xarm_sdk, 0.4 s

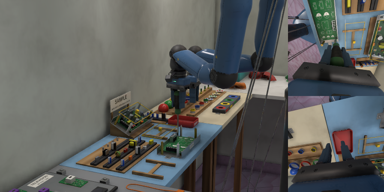R 422 -230 125, 0 0 -100, -10 100 0, 32. L 392 10 159, 0 0 -100, 98 -21 0, 30. Base. Camera -392 1637 650, 49 -84 -24, -86 -50 -1
right.set_servo_cartesian([422.3, -230.1, 124.6, -179.9, 0.0, -174.5])
right.set_gripper_position(293)
left.set_servo_cartesian([391.9, 9.6, 158.8, -179.8, 0.1, 78.0])
left.set_gripper_position(275)
base.move(0.0, 0.0, 0.0)

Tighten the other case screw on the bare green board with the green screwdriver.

right.set_servo_cartesian([422.3, -230.3, 124.5, -179.9, 0.0, -174.5])
left.set_servo_cartesian([390.6, 10.2, 157.5, -179.9, -0.1, 27.4])
left.set_gripper_position(0)
base.move(0.0, 0.1, 0.0)
